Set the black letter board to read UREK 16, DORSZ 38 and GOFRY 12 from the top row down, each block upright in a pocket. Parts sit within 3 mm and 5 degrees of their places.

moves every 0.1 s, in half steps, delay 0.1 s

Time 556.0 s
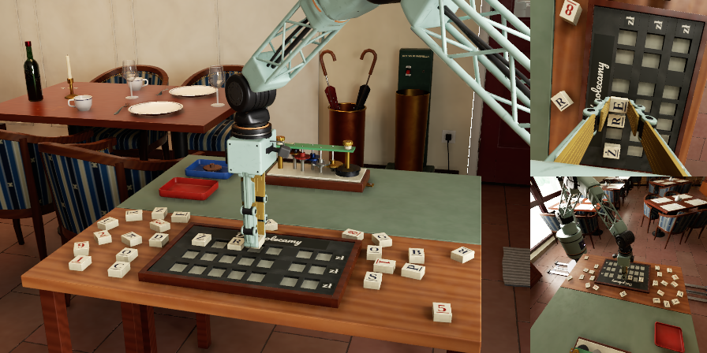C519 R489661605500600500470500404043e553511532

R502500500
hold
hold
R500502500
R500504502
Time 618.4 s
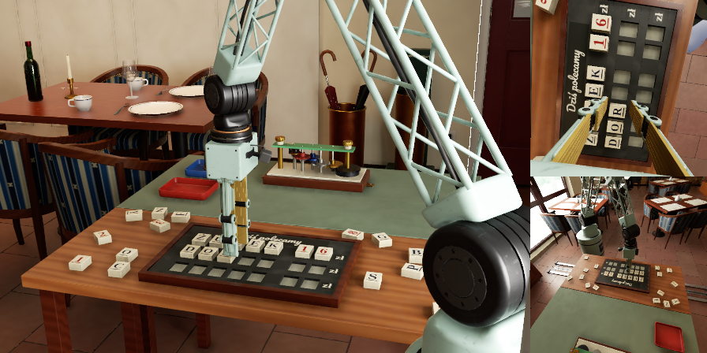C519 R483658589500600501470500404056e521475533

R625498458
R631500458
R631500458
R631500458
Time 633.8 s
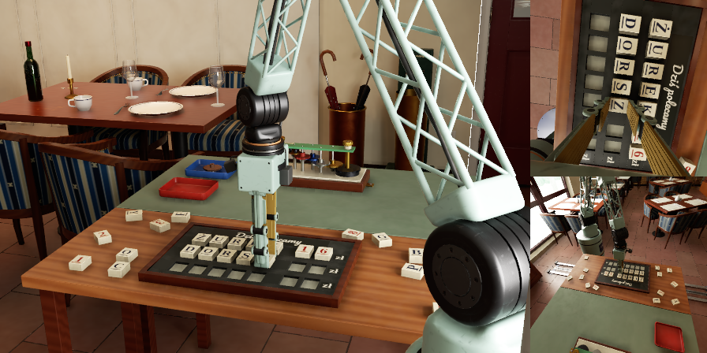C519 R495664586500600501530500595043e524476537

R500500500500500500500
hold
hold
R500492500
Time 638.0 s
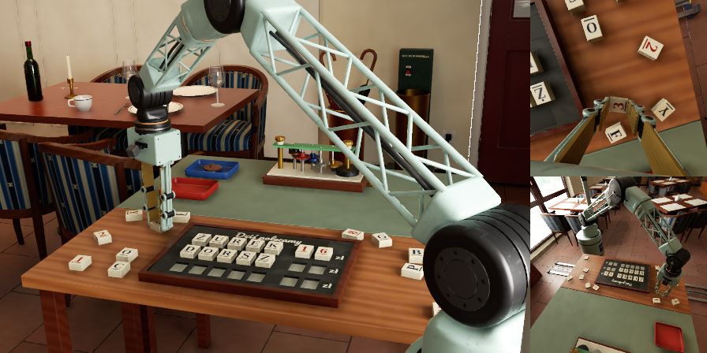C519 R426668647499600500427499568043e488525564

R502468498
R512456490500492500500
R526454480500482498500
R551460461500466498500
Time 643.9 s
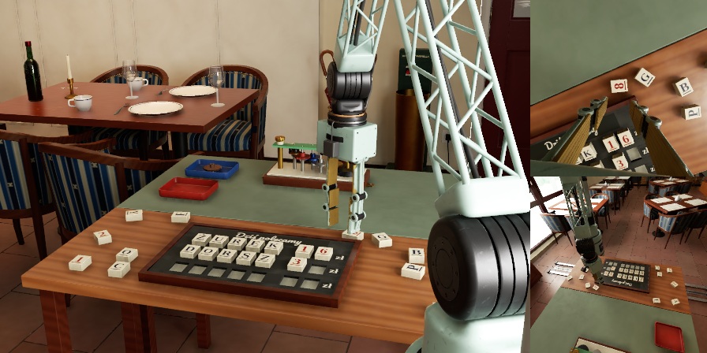C519 R545659620498600498574501432056e558480554

R522514528504480496500
hold
R502502504504498498500
R498500500
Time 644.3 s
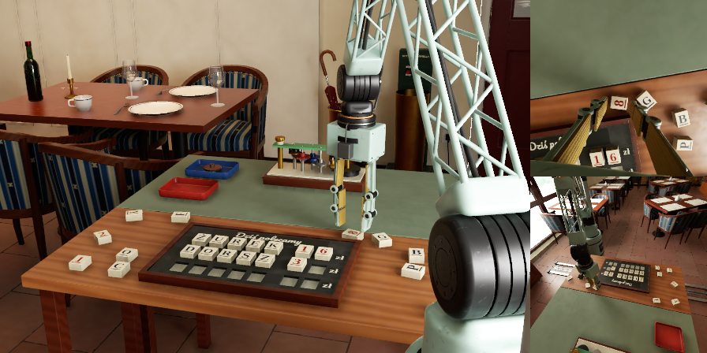C519 R549662625499600499582500443056e559482556

hold
R500502498
R500506496
R500514496500498500500
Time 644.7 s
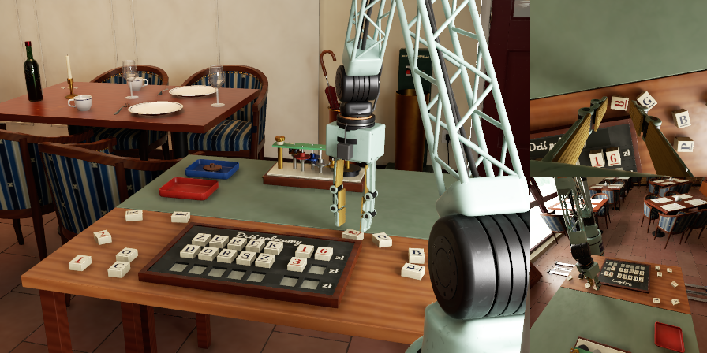C519 R549662625499600500582501443056e559482556

R498520496
R500522498
R500520498
R500518500
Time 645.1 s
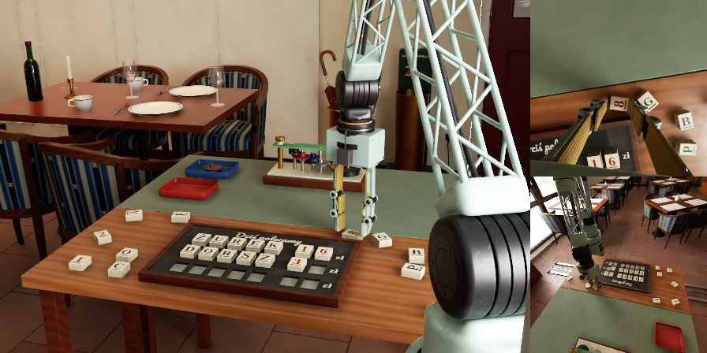C519 R549666624499600500583501444056e559484559

hold
hold
hold
hold
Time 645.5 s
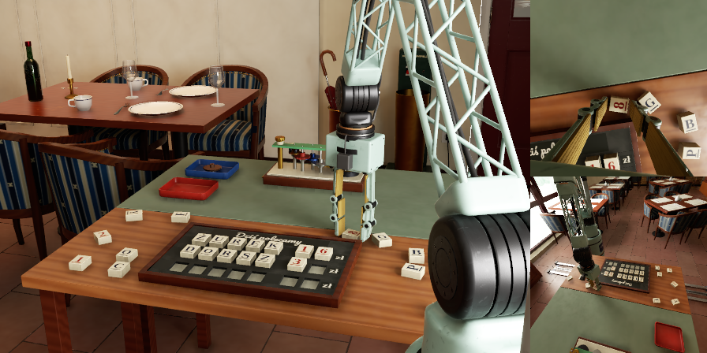C519 R549668624499600500583501444056e558485560

R500500500500500500478
hold
hold
hold
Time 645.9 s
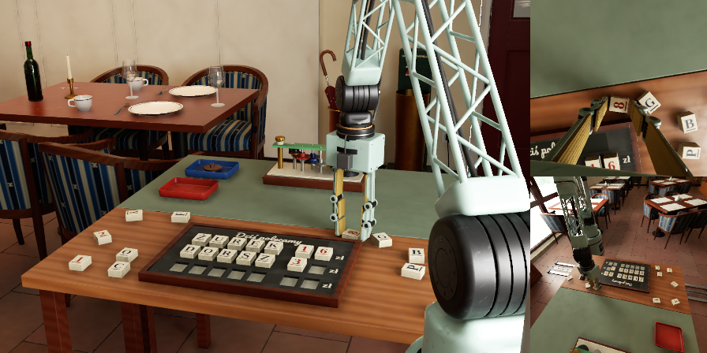C519 R549667624499600500583501444049e558485559

hold
hold
hold
R500490500
R500474500
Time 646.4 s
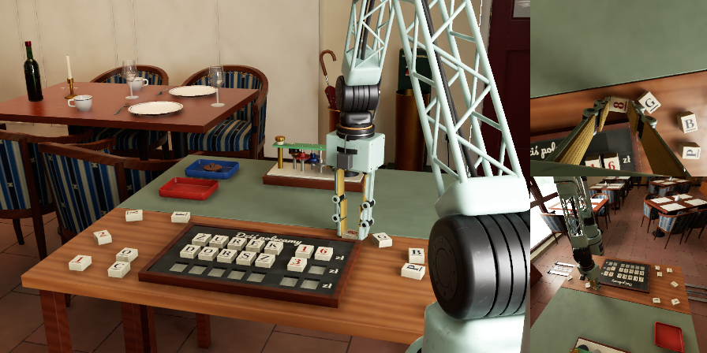C519 R549667624499600500583501444043e559484559

R496458492500506500500
R490452480498514500500
R479460460498530500500
R467470437498548500500
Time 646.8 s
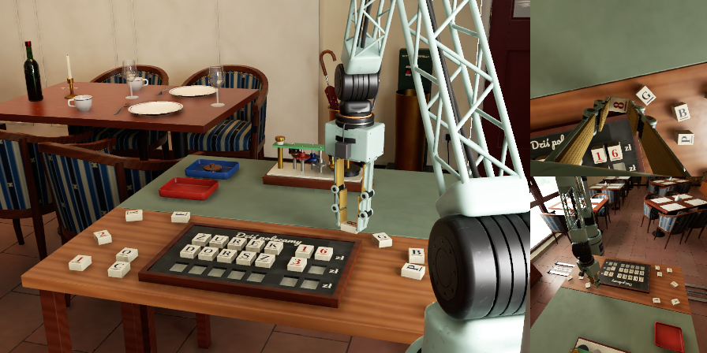C519 R547658620499600500576501435043e558478552

R455484419498562500500
R451492411498568500500
R449500409496570500500
R449502407496570502500
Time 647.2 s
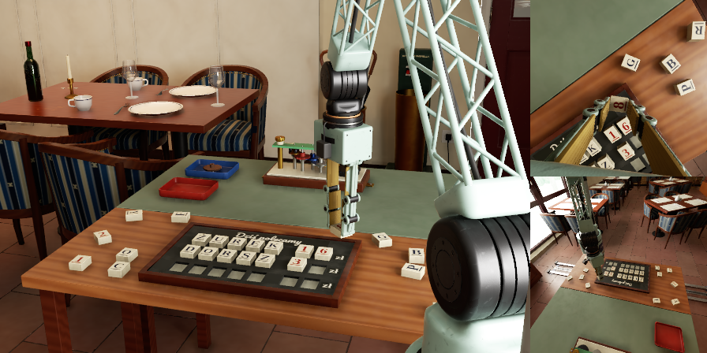C519 R538656605500600501544501410043e554473543

R449500407496570502500
R453500409496568502500
R455502417496564502500
R463506433496552502500
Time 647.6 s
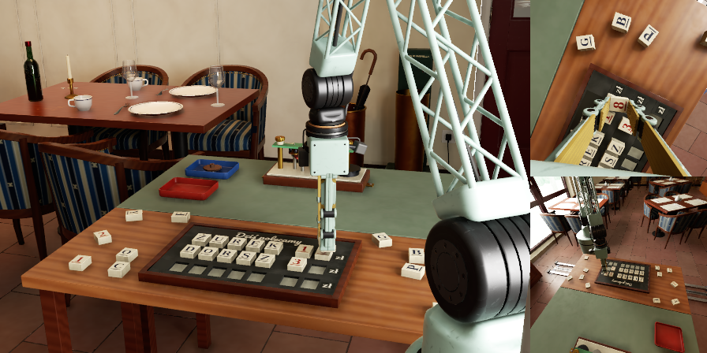C519 R528656587500600502496502400043e547468534

R473512450496538502500
R484518470496522502500
R492522486496512502500
R498522496
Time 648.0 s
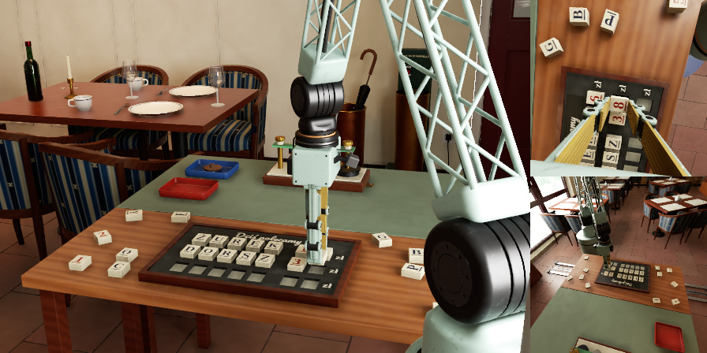C519 R523659577500600500471501404043e541467531

R498516500
R500508500
R500502500
hold
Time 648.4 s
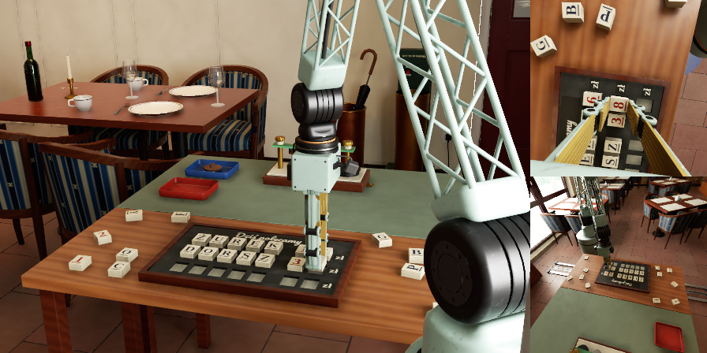C519 R523662577500600500471500404043e541469534

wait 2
R500502500
R500504500
R500508500
R500508500
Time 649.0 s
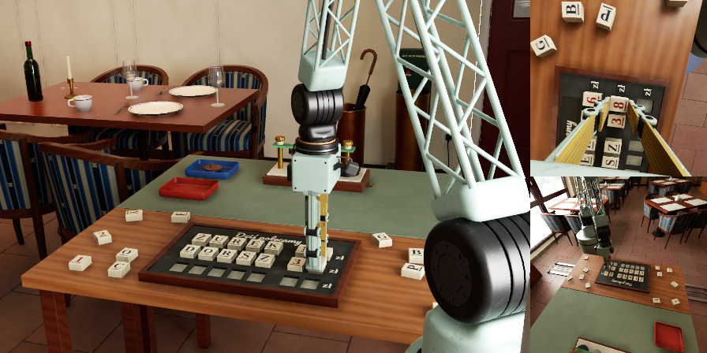C519 R523662577500600500471500404043e541469534

R500510500
R500510498
R500508500
R500504500
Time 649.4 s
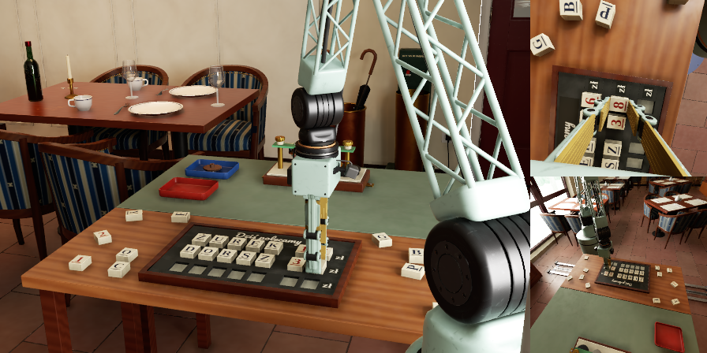C519 R523664577500600500471500404043e540471536

hold
hold
R500500500500500500513
hold
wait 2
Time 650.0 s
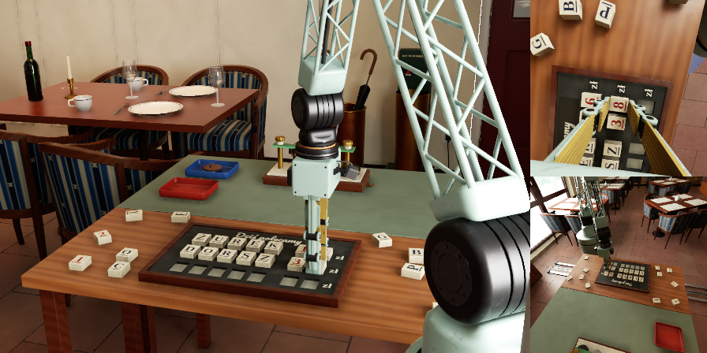C519 R523664577500600500471500404056e540471536

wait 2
R500498500
R500488500
R502476502
R510470510500496500500
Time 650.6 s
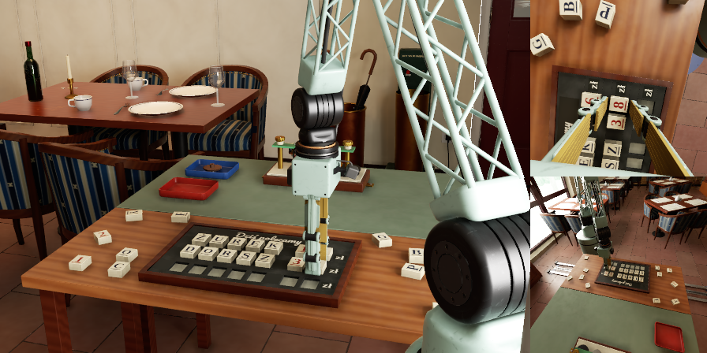C519 R523663577500600500471500404056e541469534

R524474522500490500500
R545482545500482500500
R569490565500474500500
R589496583500468500500
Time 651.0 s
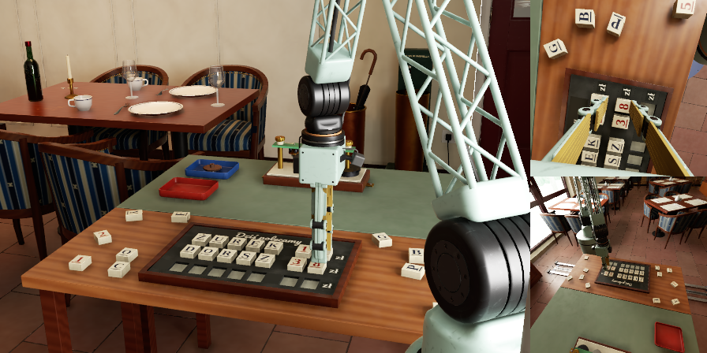C519 R530658583499600500480500402056e548468535

R599498593500464500500
R605502600502462498500
R605506600504460498500
R595512591504464496500
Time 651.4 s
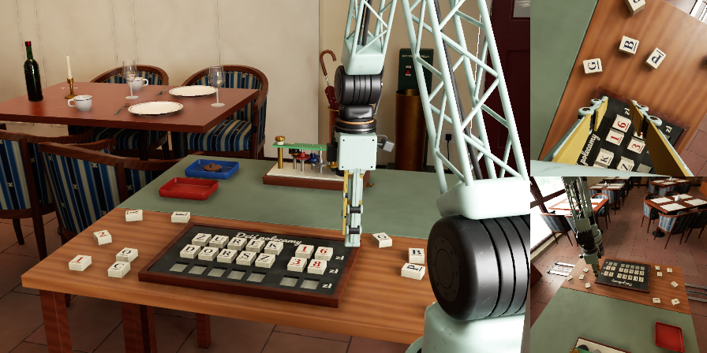C519 R547658600498600498502499400056e559471542

R583516577504470496500
R557518555504478496500
R537516535504486496500
R516510518
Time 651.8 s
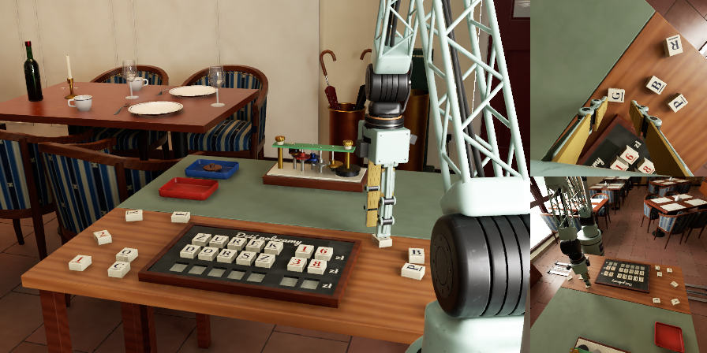C519 R565661616497600498526499403056e570478553

R506504506504498496500
hold
hold
R498512498
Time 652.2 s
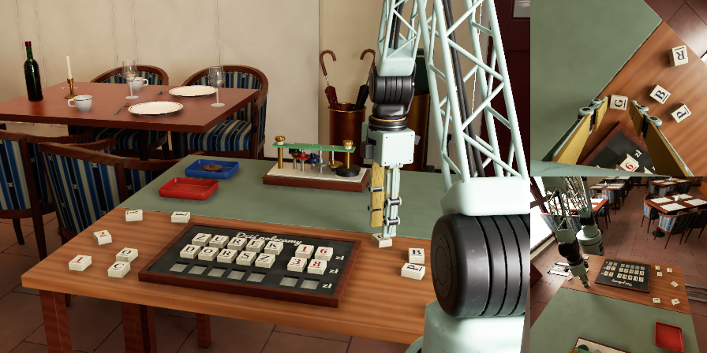C519 R566662618499600500528500404056e570478553

R498522498
R498530500
R498528500
R500518500
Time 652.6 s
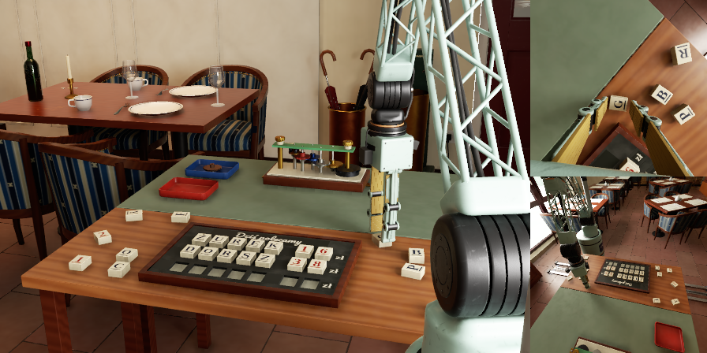C519 R566666617499600500527500404056e569481557

hold
hold
hold
R500500500500500500478
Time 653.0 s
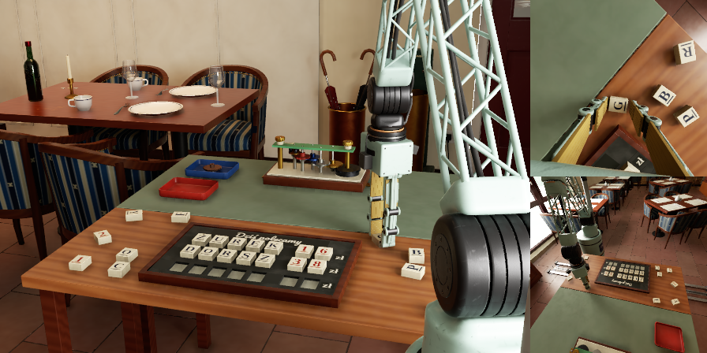C519 R566668617499600500527500404056e569482557

hold
hold
hold
hold
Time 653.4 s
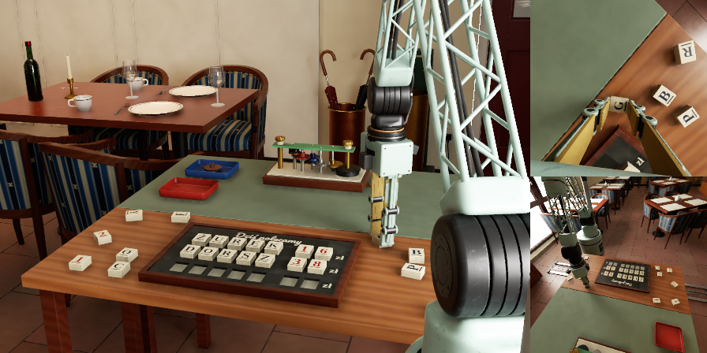C519 R566668617499600500527500404043e569482557

hold
R500498500
R500484500
R498468500
R486456496500502500500
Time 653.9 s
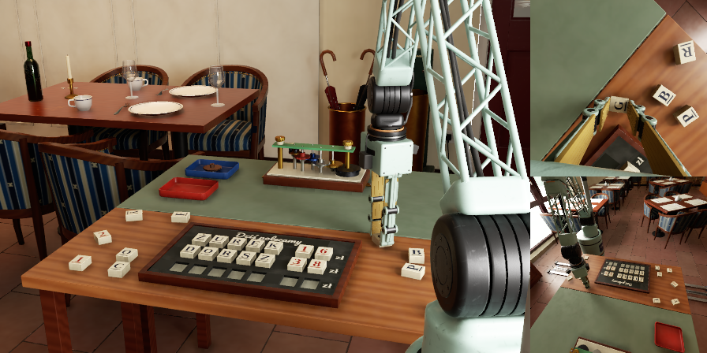C519 R566667617499600500527500404043e569481556

R468454492498504500500
R436462483498508500500
R408472475498512500500
R380488466500516500500
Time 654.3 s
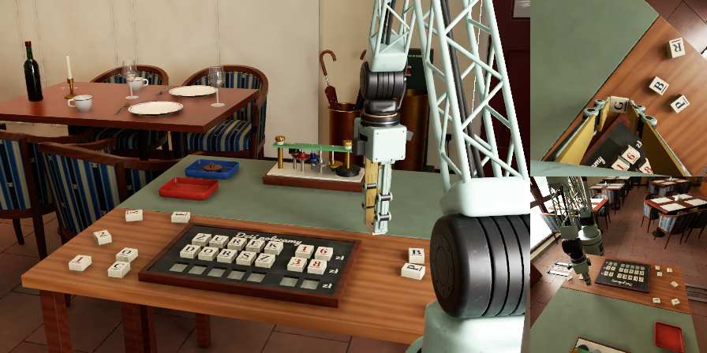C519 R559658616499600500524500403043e565476549

R367494460500518500500
R361500458498518502500
R359502458498518504500
R359502458498520506500
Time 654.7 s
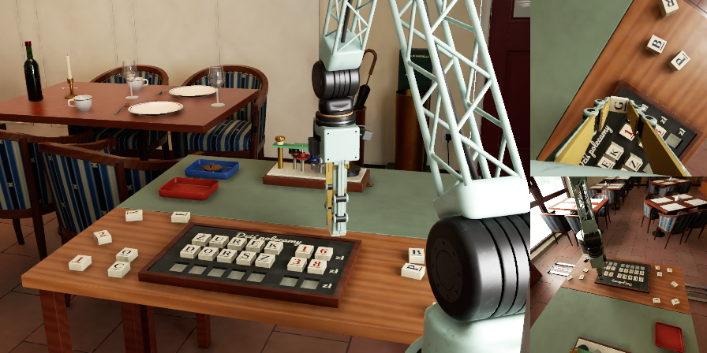C519 R530656607502600501511500401043e545474542

R359502458498520506500
R359500458498520506500
R359502460498518506500
R359500460498518506500
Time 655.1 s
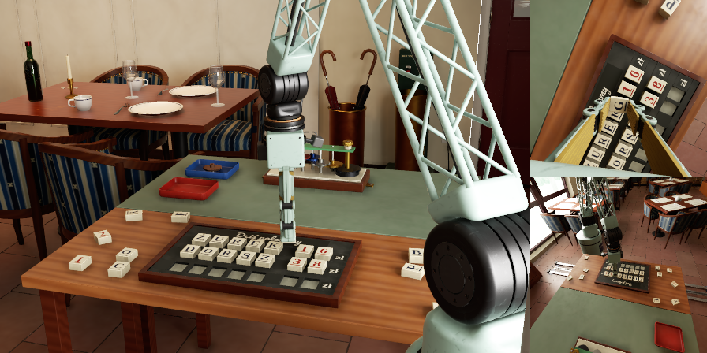C519 R504656600502600500498501400043e532475539

R359502460498518506500
R359500458498520504500
R359502460498520504500
R369502462498518506500
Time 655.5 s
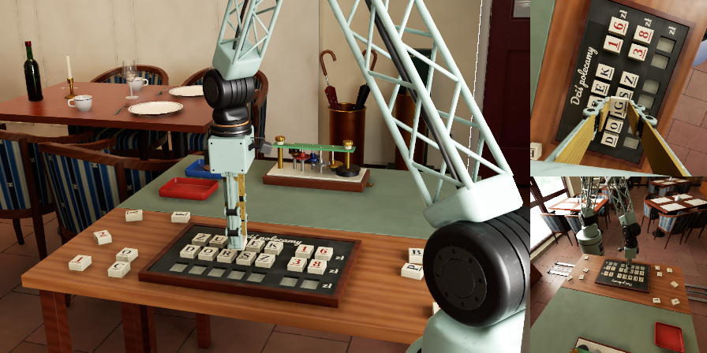C519 R472656591502600500483501402043e511479532

R384502466500516506500
R410506473500512506500
R432512481498508506500
R458520491498506506500
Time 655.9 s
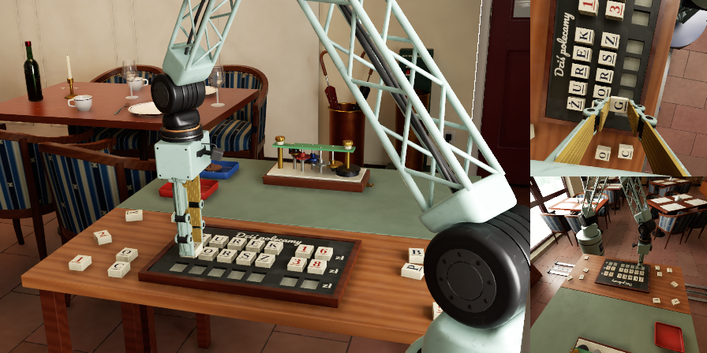C519 R450657584502600501473501404043e500482528

R478524496
R492522500
R498516500
hold
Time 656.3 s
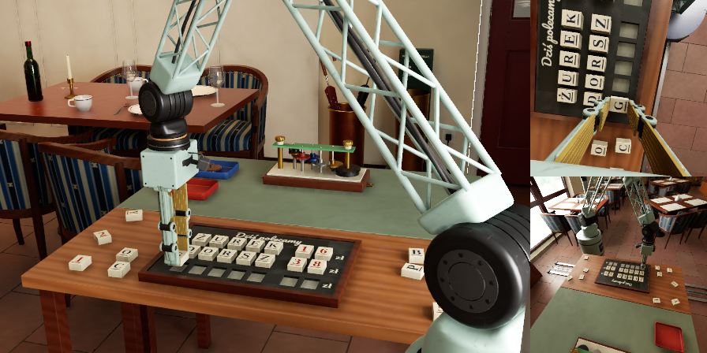C519 R446661583500600500471500404043e498485530

hold
hold
hold
R500502500
R500504502
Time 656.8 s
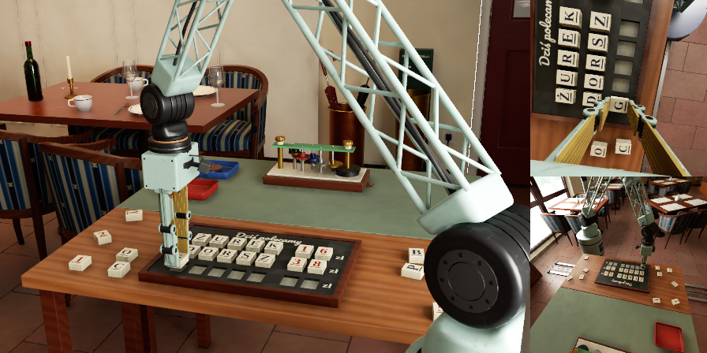C519 R446661583499600500471500404043e498485530

R500506502
R500508502
R500510500
R500512500
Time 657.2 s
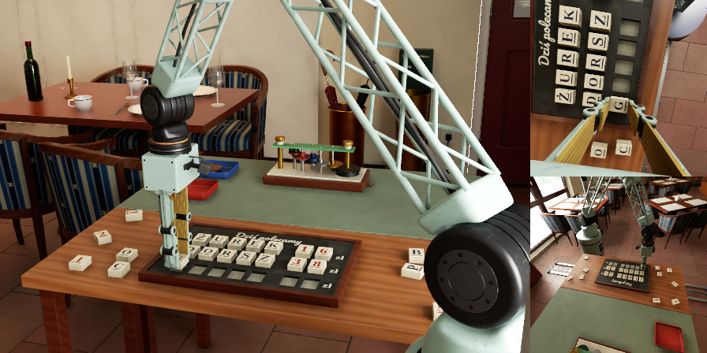C519 R446662583499600500471499404043e497486531

R500512500
R500510500
hold
R500500500
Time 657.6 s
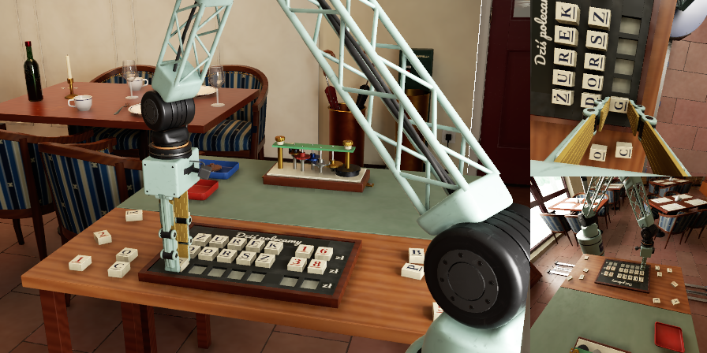C519 R446665583499600500471500404043e497487532

hold
hold
hold
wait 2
R500500500500500500513
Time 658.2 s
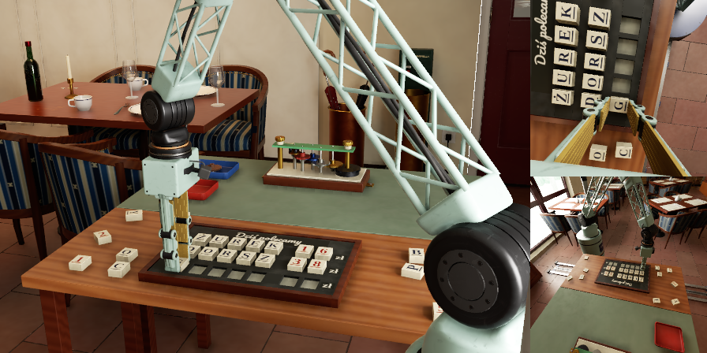C519 R446665583499600500471500404043e497487532

hold
hold
hold
hold
hold
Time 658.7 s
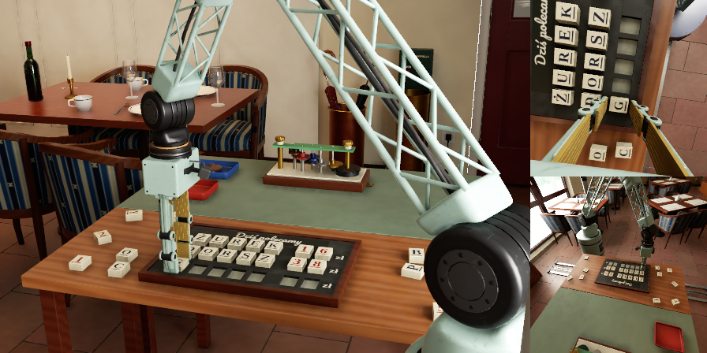C519 R446665583499600500471499404056e497487532

R500496500
R500486500
R496474504
R484470512
R462476523500502498500
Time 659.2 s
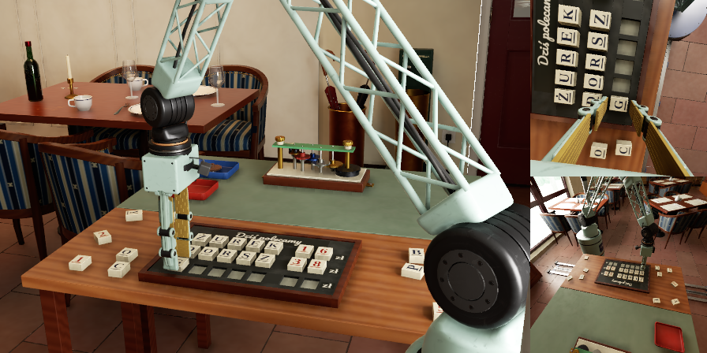C519 R445662583499600500471500404056e498485531

R425486543
R395496560500504500500
R381508570
R385516568
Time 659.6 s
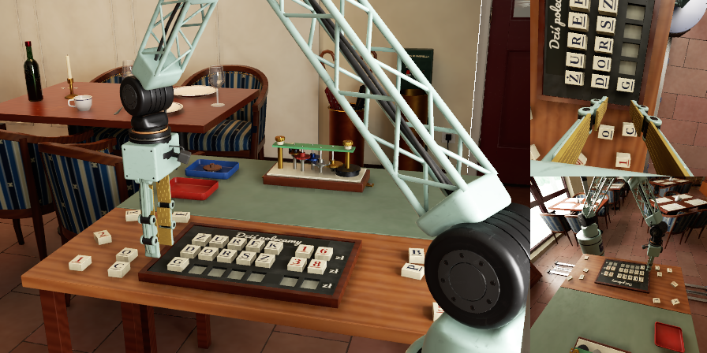C519 R429658593500600499469499405056e488495535

R411520551502502502500
R446518531
R476508516
hold
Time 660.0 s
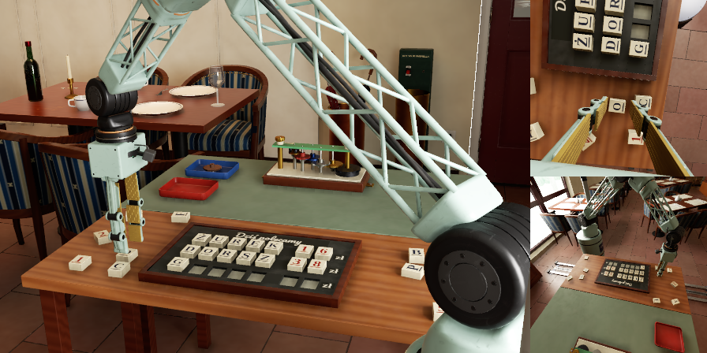C519 R413661603501600499468499405056e480505540

hold
hold
R498512500
R496524500
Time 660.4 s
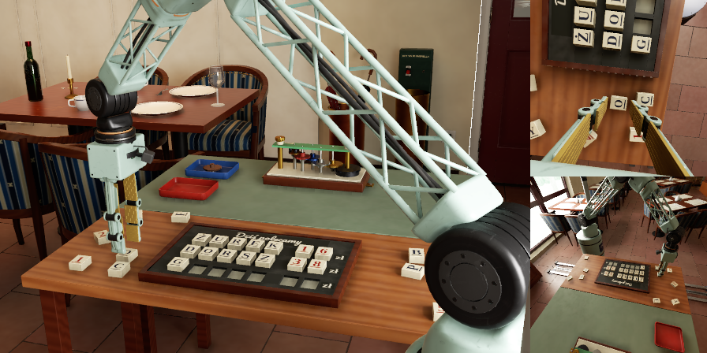C519 R413662603500600500468500405056e481505539

R496532500
R500528500
R500516500
hold
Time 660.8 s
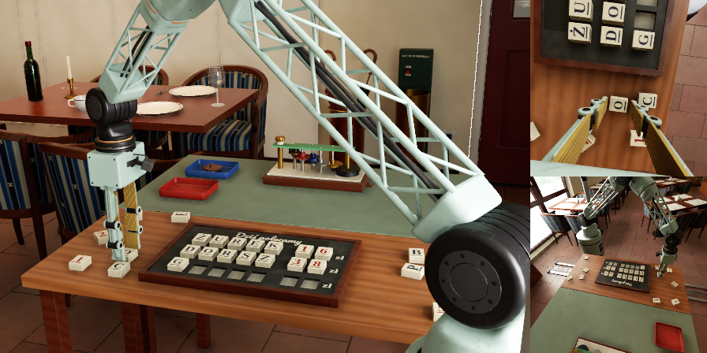C519 R413667603500600500468500405056e479508541

hold
hold
R500500500500500500478
hold
hold
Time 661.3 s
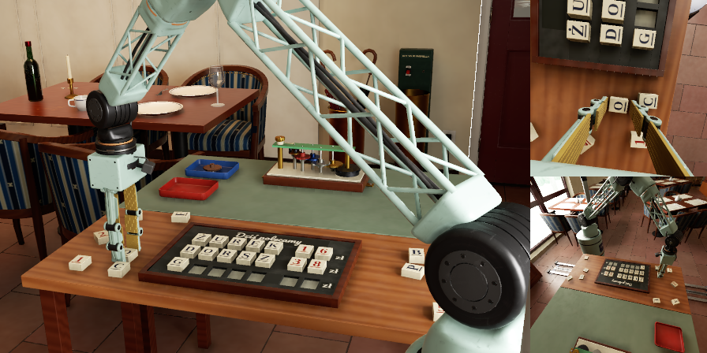C519 R412668603500600500468500405056e479508541

hold
hold
hold
R500498500
R500484500
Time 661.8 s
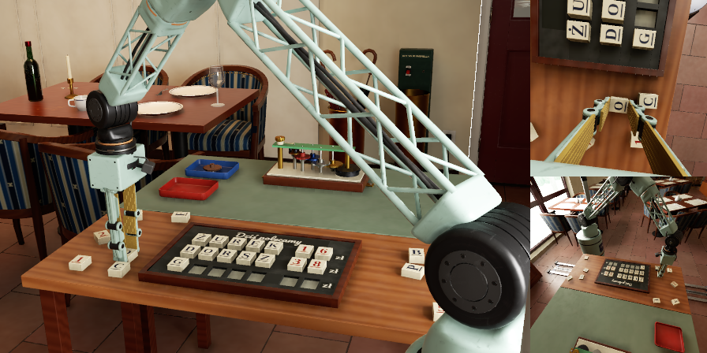C519 R412668603500600500468500405043e479508541

R502468498
R514454492
R530454486
R558462471500498500500
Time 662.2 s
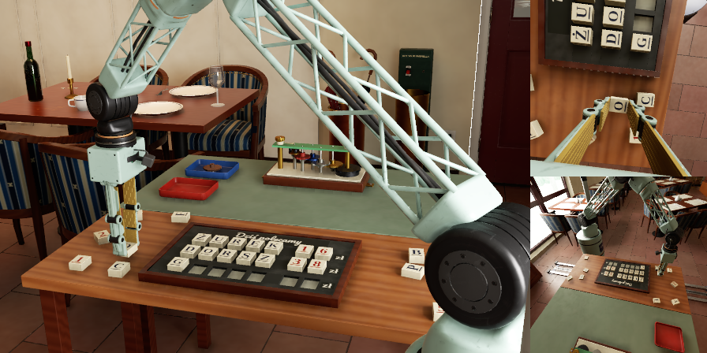C519 R414661602499600500468500405043e483502538

R585472457
R611484442498498498500
R623494436
R619500438496498496500
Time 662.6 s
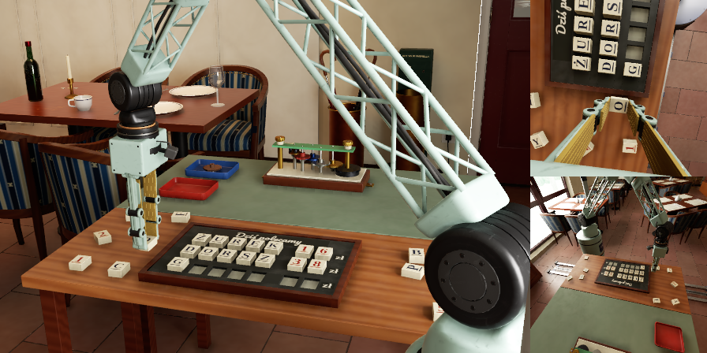C519 R433656592498600501469501405043e496487531

R607500444
R585506455496498494500
R563512467
R538520483
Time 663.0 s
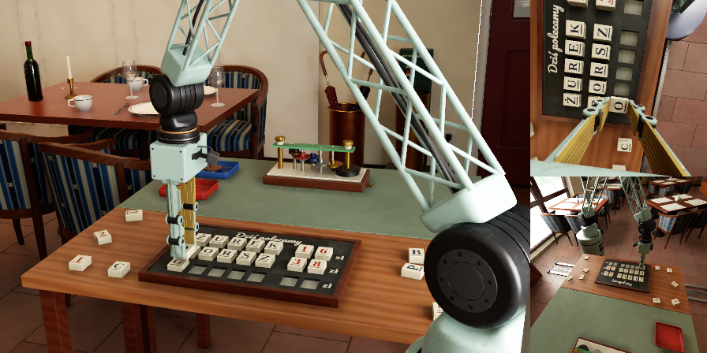C519 R451656582498600501470500405043e504480527

R520522490498498496500
R506522496
R502516498
R500510500
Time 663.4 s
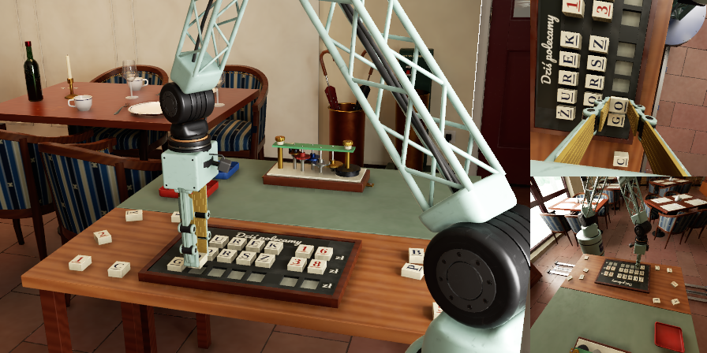C519 R457661580500600500471500404043e503481529

hold
hold
hold
hold
R500502502500502500500
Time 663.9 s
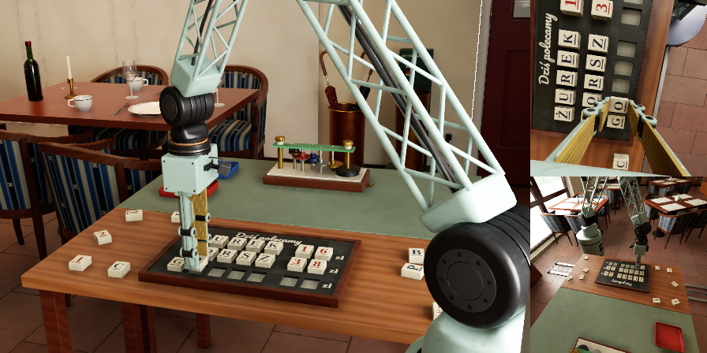C519 R457662580500600500471500404043e503481529

R500506502
R500508500
R500510500
R500510500
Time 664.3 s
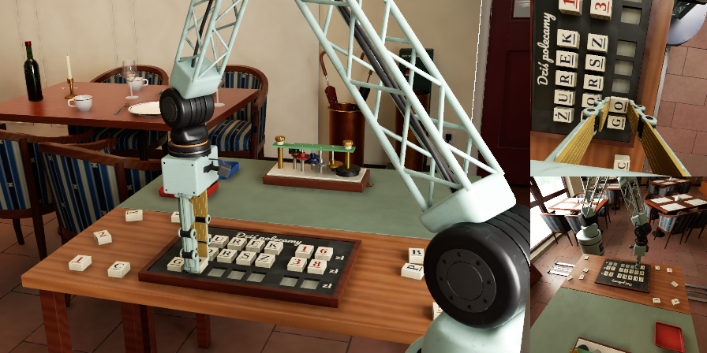C519 R457663580500600500470500405043e503482530

R498510500
R500506500
hold
R500500500
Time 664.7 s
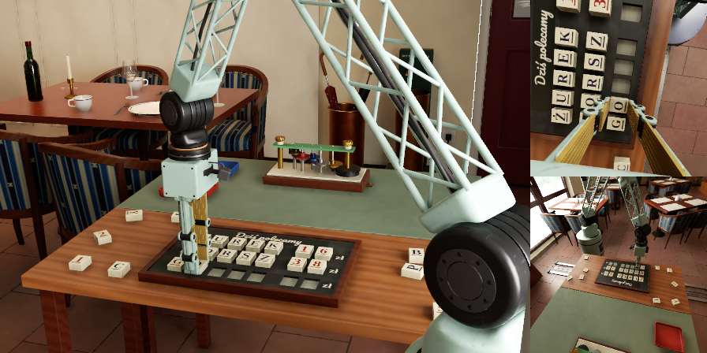C519 R457665580500600500470500405043e502483530

hold
R500500500500500500513
hold
hold
hold
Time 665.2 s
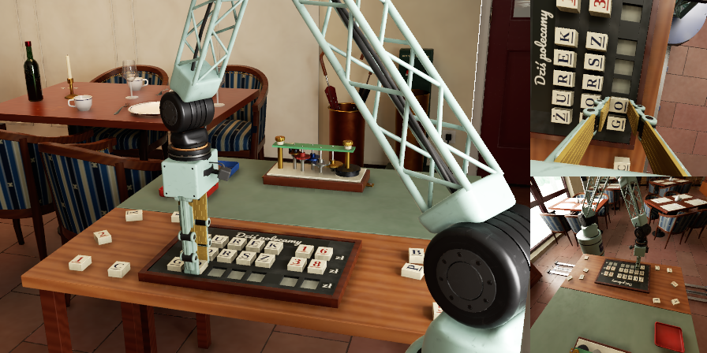C519 R457665580500600500470500405047e502483530

hold
hold
R500494500
R500482500
R498472506500496500500
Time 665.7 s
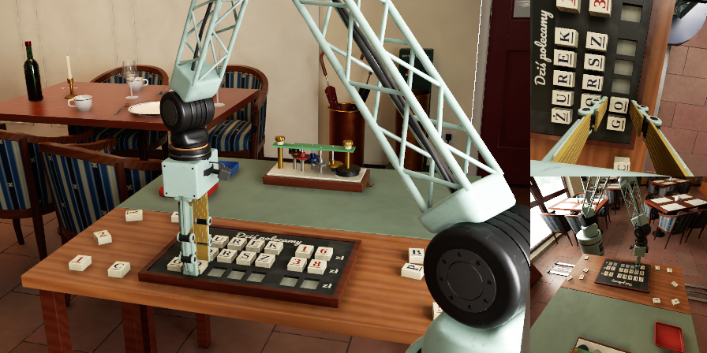C519 R457664580500600500470500405056e503482530

R496472518500488500500
R489478540500476500500
R483484570500458500500
R477490596500442500500
